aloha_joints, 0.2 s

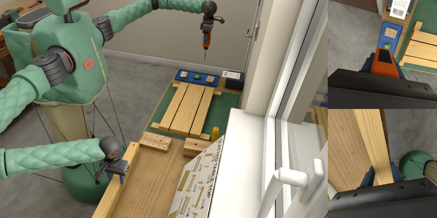R joints 99 90 -114 131 -100 78 -51, 501 -483 63, 0 0 -100, -100 -5 0, 43. L joints 100 78 -90 109 94 -97 31, 666 540 271, 2 0 -100, 0 -100 0, 42. Torso joints 599. Base. Camera 904 -1049 1009, -24 73 -64, 95 32 0
[1.739, 1.369, -1.578, 1.910, 1.642, -1.688, 0.541, 0.38, 1.734, 1.568, -1.997, 2.284, -1.747, 1.369, -0.884, 0.39, 0.599, 0.000, 0.000, 0.000]

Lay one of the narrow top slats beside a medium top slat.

[1.739, 1.369, -1.578, 1.909, 1.642, -1.689, 0.541, 0.29, 1.758, 1.563, -1.946, 2.299, -1.697, 1.427, -0.873, 0.30, 0.599, 0.000, 0.000, 0.000]
